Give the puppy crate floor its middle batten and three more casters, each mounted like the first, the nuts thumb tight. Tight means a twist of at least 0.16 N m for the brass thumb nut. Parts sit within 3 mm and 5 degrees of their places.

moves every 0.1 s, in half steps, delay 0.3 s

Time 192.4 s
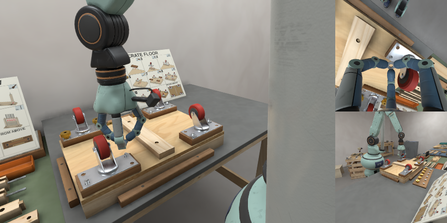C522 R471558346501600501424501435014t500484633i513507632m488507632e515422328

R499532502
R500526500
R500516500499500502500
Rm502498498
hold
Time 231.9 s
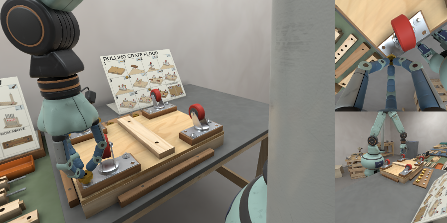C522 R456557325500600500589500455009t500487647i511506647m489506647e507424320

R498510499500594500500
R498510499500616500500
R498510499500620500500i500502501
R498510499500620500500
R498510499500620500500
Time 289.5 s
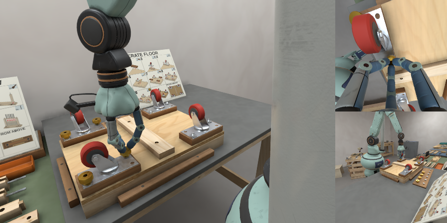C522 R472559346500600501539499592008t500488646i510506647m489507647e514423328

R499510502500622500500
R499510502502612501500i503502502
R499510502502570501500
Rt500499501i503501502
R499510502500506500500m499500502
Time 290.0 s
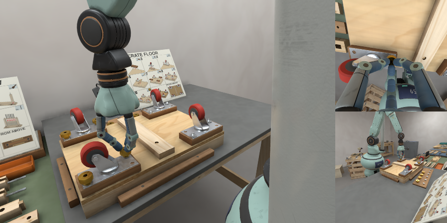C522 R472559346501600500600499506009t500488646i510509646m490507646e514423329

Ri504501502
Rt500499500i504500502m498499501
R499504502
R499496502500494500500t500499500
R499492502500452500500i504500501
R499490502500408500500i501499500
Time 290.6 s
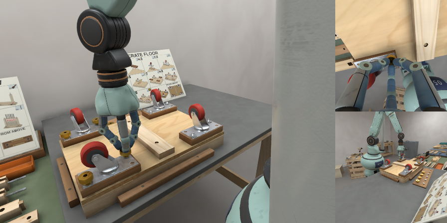C522 R472559346500600500599500486009t500487646i510508647m490507647e514423328

R500494500500386500500i498499499m500501499
R500498500500384500500i498499499m501501499
R500500500500382500500i498499499
R500500500500384500500
R500500500500384500500
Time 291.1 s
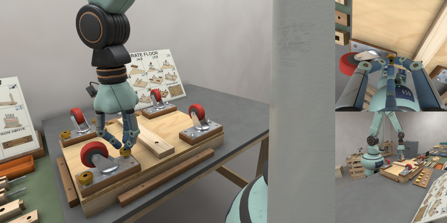C522 R471557346500600501578499562011t500487647i512507648m489506647e515422328

R500500500498382499500
R500500500499384497500
R500500500500382500500
R500502500500382500500
R500502500500382500500
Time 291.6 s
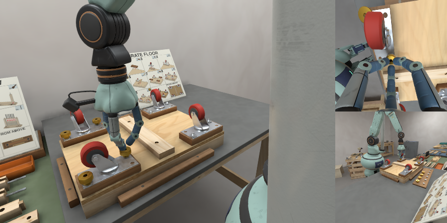C522 R471557346501600500479500598010t500487647i512507647m489507646e515422328

R500500500500382500500
R500500500501384498500
R500500500501382498500
R500500500498382499500
R500500500498382499500
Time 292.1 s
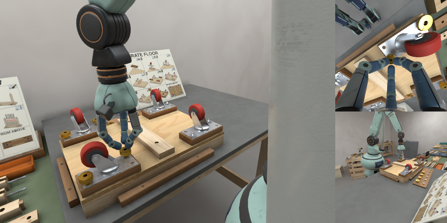C522 R471557346500600501403500523010t500487647i512507647m489507646e515422328

R500500500500384500500
R500500500500382500500
R500500500501382498500
R500500500501382498500
R500500500500384500500
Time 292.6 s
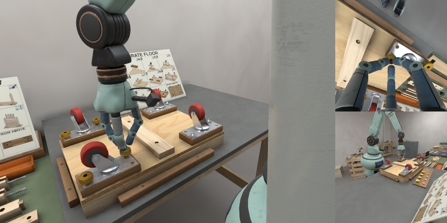C522 R471557346500600500437500422010t500487647i512507647m489507646e515422328

R500500500500382500500
R500500500500382500500
R500504500500384500500
R500508500500390500500
R500514500500432500500
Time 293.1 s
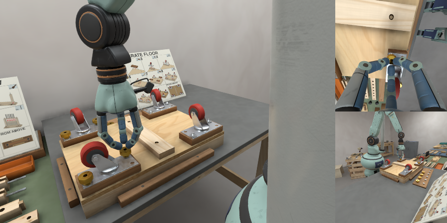C522 R471557346500600501532501405010t500487647i512507647m489507646e515422328

R500516500500484500500
R500510500500544500500
R500510500500588500500
R498510499500608500500
R498510499500612500500
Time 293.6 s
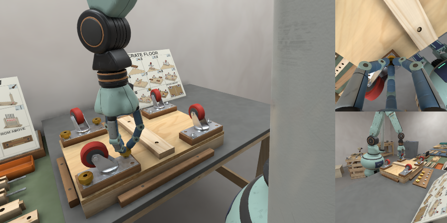C522 R472559346500600501573500432009t500487647i511505646m489507646e514423329

R497508501500614500500i500502501m499500501
R499508502500614500500i499503501
R499508502502612501500m498500502
R500510500502612501500
R498510499500612500500i499503502
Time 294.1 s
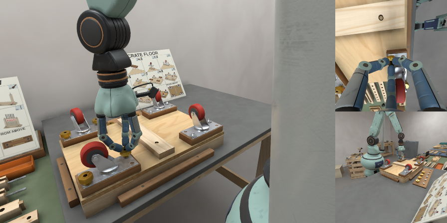C522 R472559346501600500479500402009t500487647i512505646m490506646e513423329

R499510502500612500500i499504502
R499510502500612500500i499506502m497500502
R497510501500612500500t500501500
R499510502500614500500i499508502m495498502
R501510503500612500500i500508502m493497502
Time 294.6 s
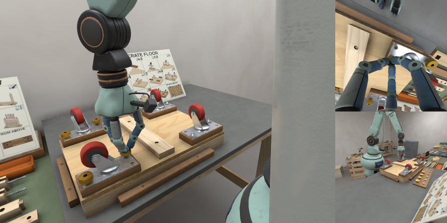C522 R472559346500600500405500468008t500487647i511503646m492508646e514423329

R501510503500612500500i501508502
R501510503500606500500i501509502m492497502
R499510502500566500500m492497503
R500510500500524500500t500501499i503508503m491497503
hold
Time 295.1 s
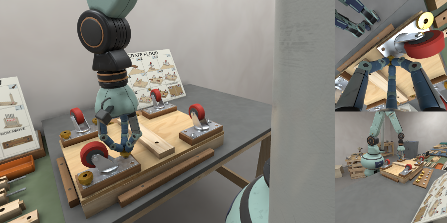C522 R471559346500600500418500558007t500487647i509505646m492507646e514423329

Ri504507503m490497503
R500508500t500496499i510510503m484501503
R502498501499502497500t500486499i519515502m476506502
R502488501i522515502m474507502
R501484503t500491500i514506500m486508500
R500482500t500498501i502497499m502503499
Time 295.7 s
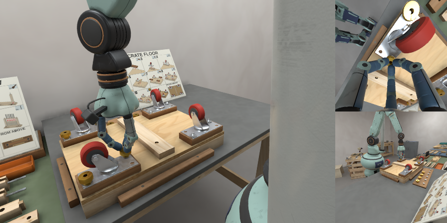C522 R471559346500600500430500572021t500482646i514513647m482506647e514423328

Ri496493499m509501499
hold
R500500500
hold
hold
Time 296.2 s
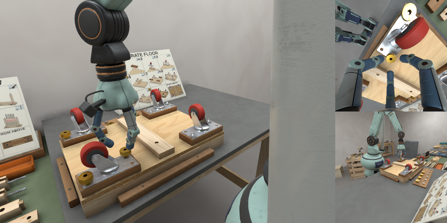C522 R472556346501600500431500572040t500474647i525515647m474513647e516422327

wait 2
R500514500
R500526500
R500528500499500502500
R501526498
R501516498
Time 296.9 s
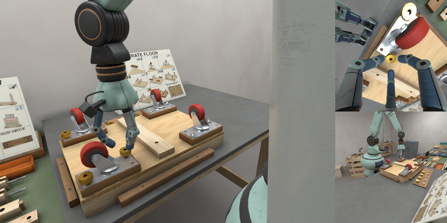C522 R472558346501600500431501572037t500474647i523513647m477513647e514423329

R500504500
hold
hold
Rt500505500i496497500m505498500
hold
Rt500505500i496497500m505497500
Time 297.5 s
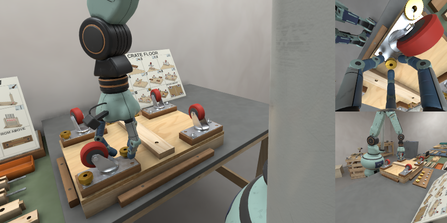C522 R472562346500600500431500572037t500474647i523513647m477513647e512424330

Rt500505500i495498500m505497500
Rt500505500i495498500m504497500
Rt500501500i495498500m501499500
Rt500506498i494496497m507496497
Rt500515492i482490489m519489489
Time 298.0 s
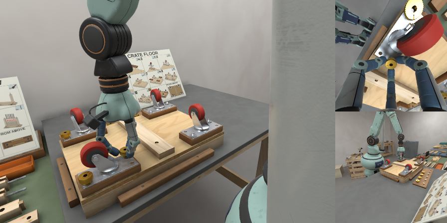C522 R472562346500600500431500572024t500480647i518510647m482510647e512424330

Rt500520490i478487485m524486485
hold
R500500500500506500500
R500500500500514500500t500518491i479488487
R500500500500518500500
R500500500500520500500t500519490i477488486m523485485
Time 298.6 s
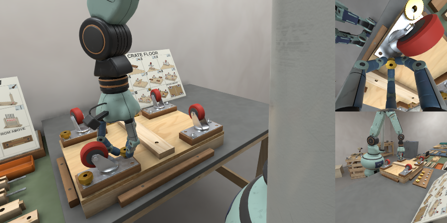C522 R472562346500600500431500573021t500482646i516509646m484510647e512424330

R500500500500520500500t500522488i474487483m525483482
R500498500500518500500t500524486i470486479m527480479
R498498499500516500500t500525485i469486478m528479478
R498500499500516500500m527479478
R498498499500514500500
